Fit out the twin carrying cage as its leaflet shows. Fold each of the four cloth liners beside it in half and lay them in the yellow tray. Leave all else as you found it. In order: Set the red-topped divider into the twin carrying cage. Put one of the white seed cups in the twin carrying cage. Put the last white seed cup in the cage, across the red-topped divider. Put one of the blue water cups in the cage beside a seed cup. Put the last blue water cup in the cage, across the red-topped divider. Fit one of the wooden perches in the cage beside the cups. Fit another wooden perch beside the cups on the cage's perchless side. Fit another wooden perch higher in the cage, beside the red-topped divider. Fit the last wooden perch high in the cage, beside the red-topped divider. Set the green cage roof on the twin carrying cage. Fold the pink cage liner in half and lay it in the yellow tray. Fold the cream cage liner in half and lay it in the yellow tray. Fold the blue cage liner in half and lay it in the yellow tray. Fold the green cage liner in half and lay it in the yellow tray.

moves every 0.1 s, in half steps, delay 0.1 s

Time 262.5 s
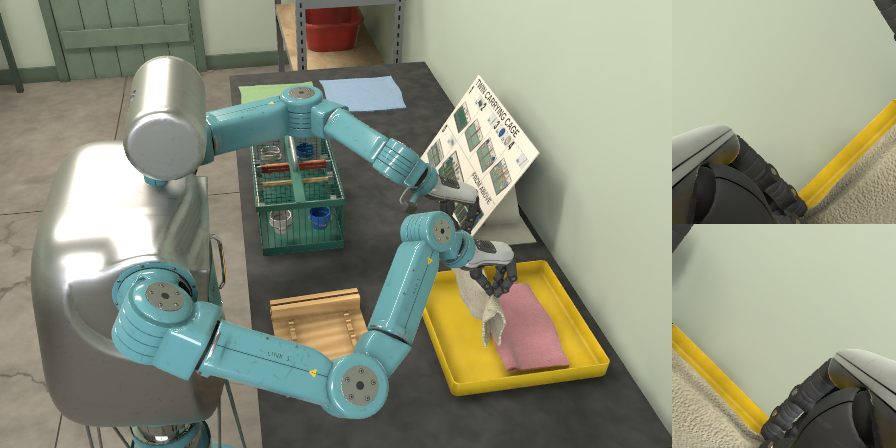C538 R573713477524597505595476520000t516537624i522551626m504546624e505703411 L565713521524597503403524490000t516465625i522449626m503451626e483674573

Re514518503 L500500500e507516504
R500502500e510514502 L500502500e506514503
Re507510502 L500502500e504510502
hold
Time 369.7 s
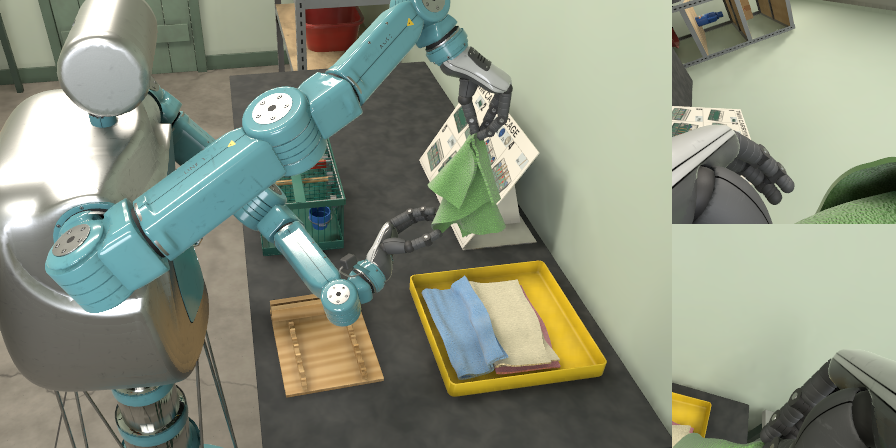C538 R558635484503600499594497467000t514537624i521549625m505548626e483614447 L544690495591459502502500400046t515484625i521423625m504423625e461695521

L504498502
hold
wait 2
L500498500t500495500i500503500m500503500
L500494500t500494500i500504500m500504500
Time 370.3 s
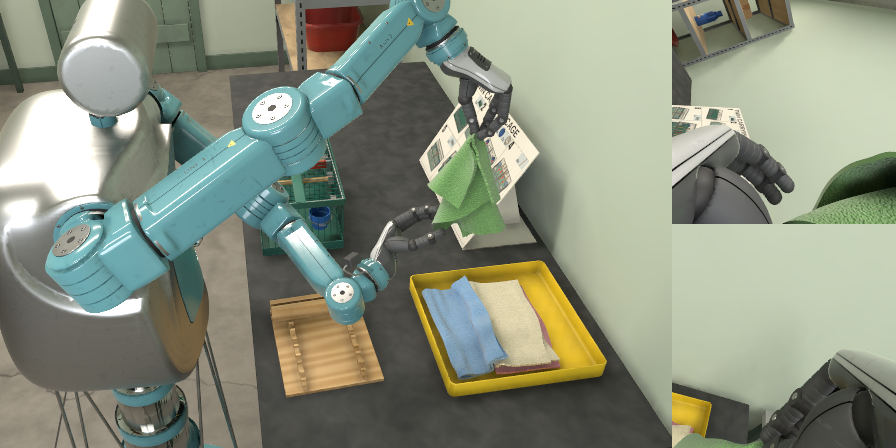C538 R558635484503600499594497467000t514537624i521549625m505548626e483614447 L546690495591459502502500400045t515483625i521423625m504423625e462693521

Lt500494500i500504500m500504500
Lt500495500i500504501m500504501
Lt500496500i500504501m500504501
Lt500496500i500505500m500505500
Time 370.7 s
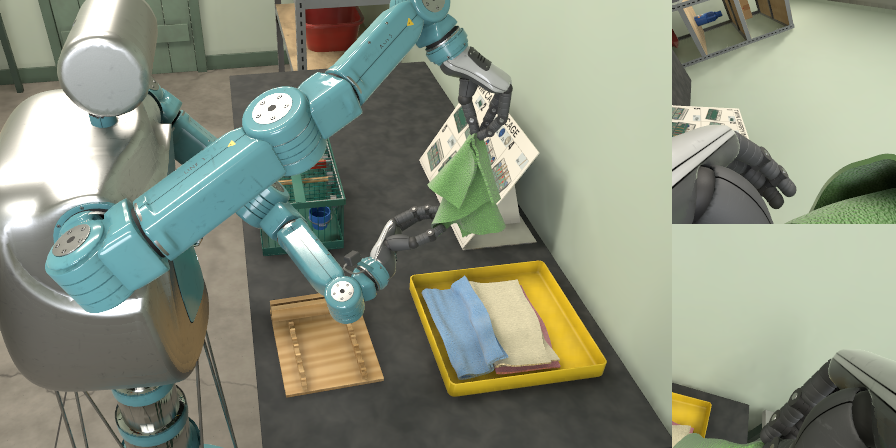C538 R558635484503600499594497467000t514537624i521549625m505548626e483614447 L546689495591459502502500400032t515476625i521428626m504429626e462693521

Lt500496500i500507500m500506500
Lt500495500i500507500m500506500
Lt500495500i500507500m500505500
Lt500495500i500507500m500506500
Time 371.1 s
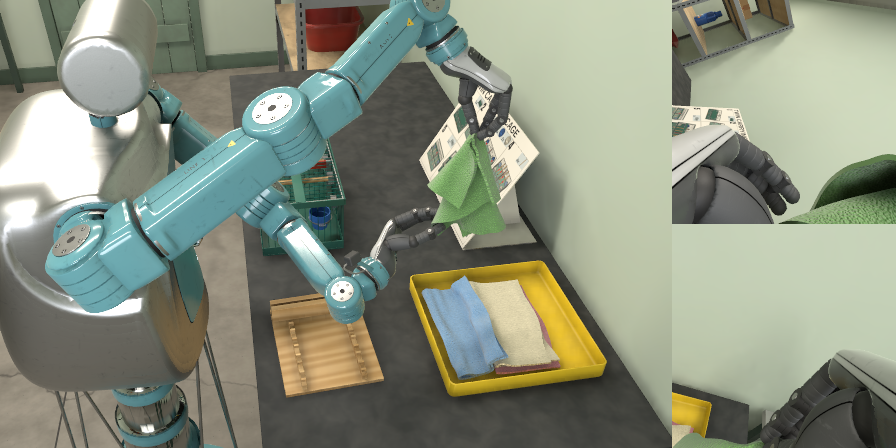C538 R558635484503600499594497467000t514537624i521549625m505548626e483614447 L546689495591459502502500400020t515471625i521437626m504436626e462693521

Lt500496500i500507500m500506500
Lt500495500i500507500m500506500
Lt500495500i500508500m500506500
Lt500495500i500508499m500506500
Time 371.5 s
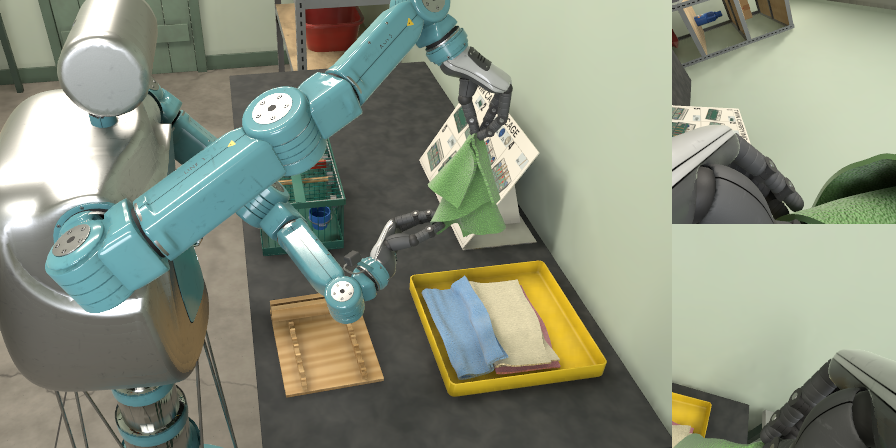C538 R558635484503600499594497467000t514537624i521549625m505548626e483614447 L546689495591459502502500400008t516466625i521444626m504442626e462693521

Lt500495500i500508498m500506500
Lt499494500i500507498m500506500
Lt500497499i500503499m500506499
Lt500489497i500506498m500504498
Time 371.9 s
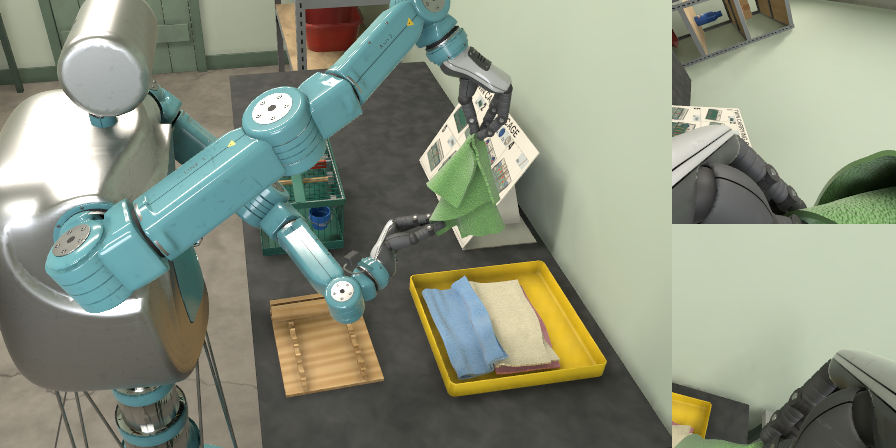C538 R558635484503600499594497467000t514537624i521549625m505548626e483614447 L546689495591459502502500400001t515465626i521449626m504448627e462693521

Lt502475491i498515494m500508496
Lt504463484i497522489m501511494
Lt505460480i496525487m501512493
hold
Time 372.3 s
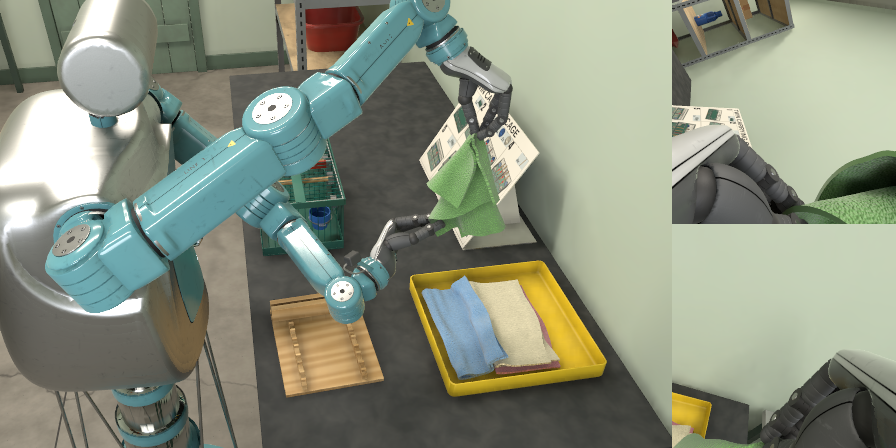C538 R558635484503600499594497467000t514537624i521549625m505548626e483614447 L546689495591459502502500400000t515463625i521450626m504450626e462693521

hold
hold
hold
Lt504461480m502512493
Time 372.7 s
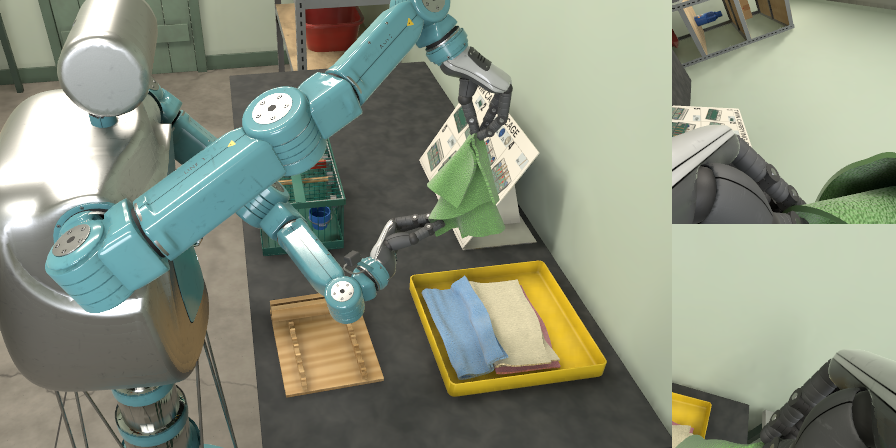C538 R558635484503600499594497467000t514537624i521549625m505548626e483614447 L546689495591459502502500400000t515463625i522450626m503450625e462693521

hold
hold
hold
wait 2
L501498504501506499500
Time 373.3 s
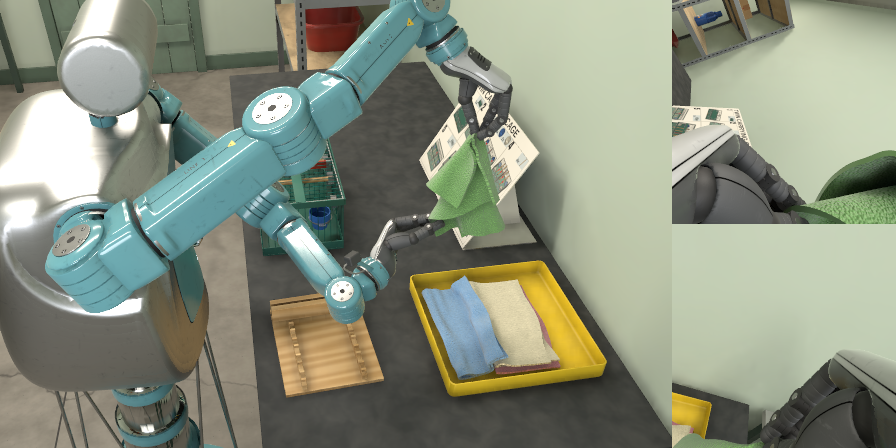C538 R558635484503600499594497467000t514537624i521549625m505548626e483614447 L546689495591459502502500400000t516463625i522450626m504450625e462693521

L503496509503512497500
R500500500 L505492514506520494500
R501502499500498500500 L505490517507528493500
R502502496500496500500 L507488519510530493500
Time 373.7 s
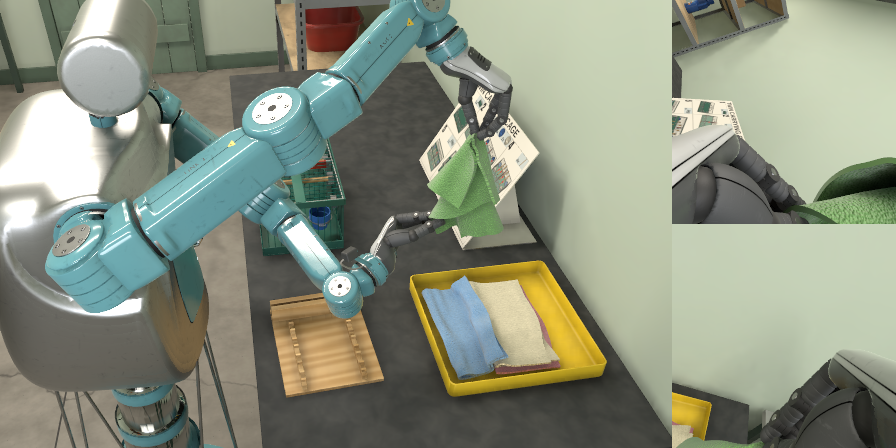C538 R558635484503600499594497467000t514537624i521549625m505548626e483615446 L546688497590457492492503400000t516463625i522450626m504450625e462695531

R502504496 L508488520511530495500
R503504494500496500500 L508488520513530493500e504484576
R503506494500496500500 L505488520514530495500e504478574
R503506494500494500500 L507488519517530498500
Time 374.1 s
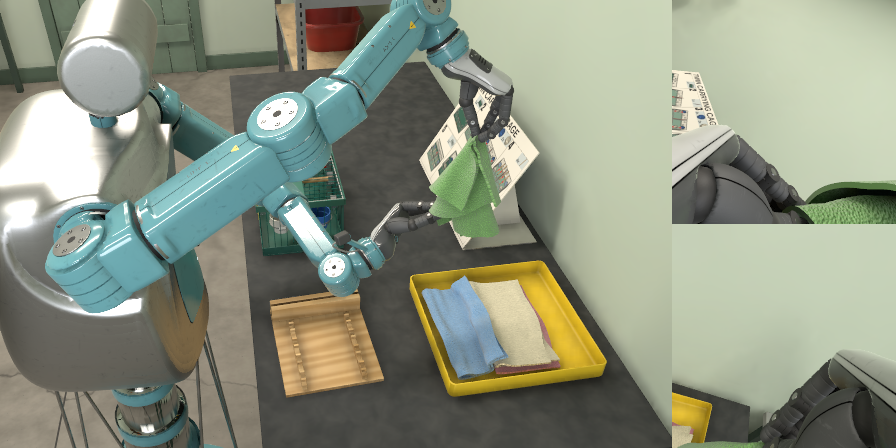C538 R558635483503600499595496469000t514537624i521549625m505548626e485615443 L547685499585455472473510404000t516463625i522450626m504450625e462693543

R503506492500494500500 L508486517518528499500
R503506492501492501500 L507486519518526499500
R504506490501492501500 L505486517521526499500
R504506490500494500500 L507488516524524502500
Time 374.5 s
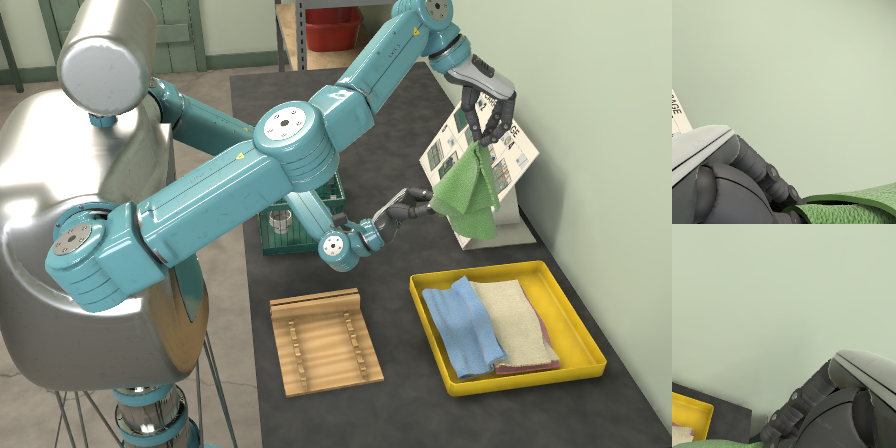C538 R559637482503600500597497474000t514537624i521549625m505548626e488616437 L548682503575460447453524415000t515463625i522450626m504450625e462687560

R504508493500494500500e505496479 L507486516524522502500
R504508493500492500500 L507486516525522503500
R503506492500492500500 L508484514525520503500
R504508490500492500500 L507484513527520505500
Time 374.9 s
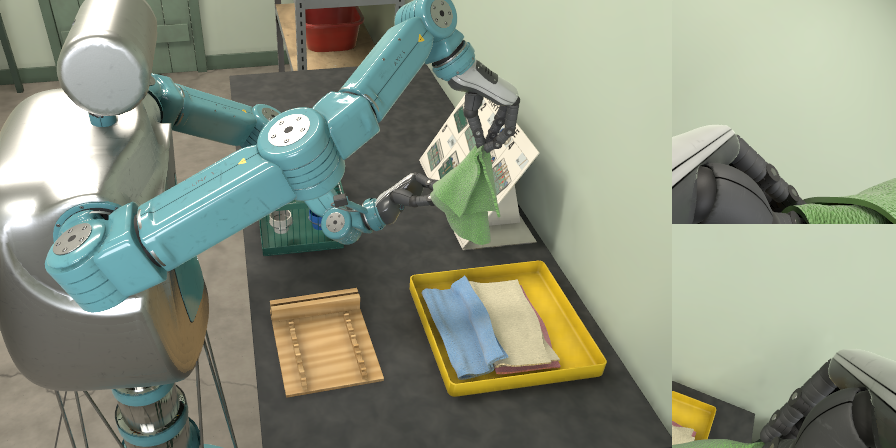C538 R560638480503600499598497479000t514537624i521549625m505548626e489616432 L549680505566473430440537429000t515463625i522450626m504450625e461679571

R504508493500492500500 L507484513527518505500e499450542
R504508493500494500500 L505484514530516505500
R504508493500494500500 L507482513530516505500
R504508493500492500500 L507482513528514506500
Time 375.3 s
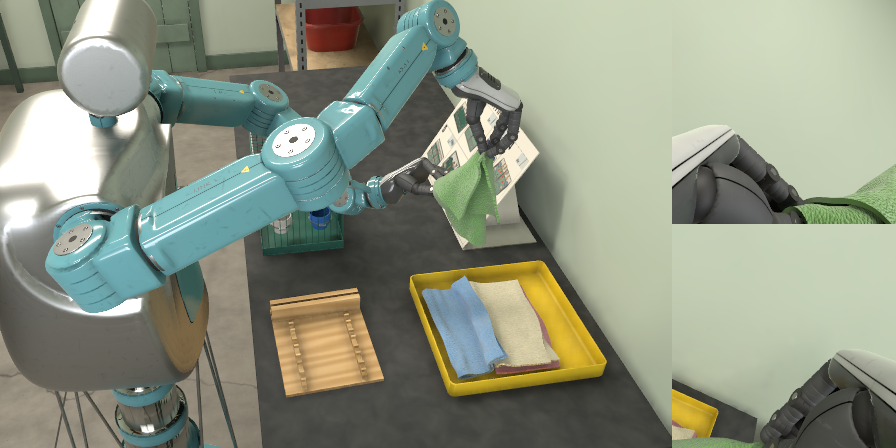C538 R561640478504600499599496484000t514537624i521549625m505548626e491617429 L550678507557490418430547446000t515463625i522450626m504450625e460669579

R503510492500492500500 L507482510528514506500
R504510493500492500500 L505482509530514508500
R506510492501494501500 L507482510530512508500
R504510493501492501500 L505480511530510508500
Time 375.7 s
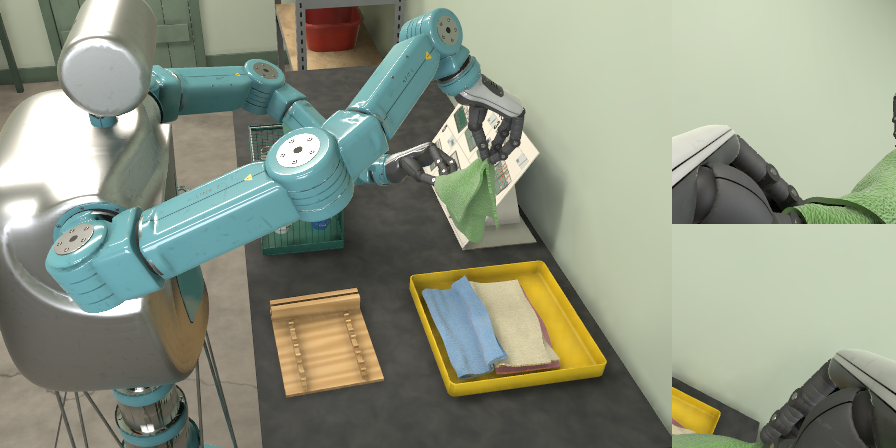C538 R562642477504600500599496490000t514537624i521549625m505548626e492619425 L552675509549511413423552463000t515463625i522450626m504450625e458659584

R504510493500492500500 L507480510530510508500e495448515
R503508492500492500500 L505480509531508509500
R503510494500494500500 L507478507531506509500
R504510493500494500500 L507480507531506509500
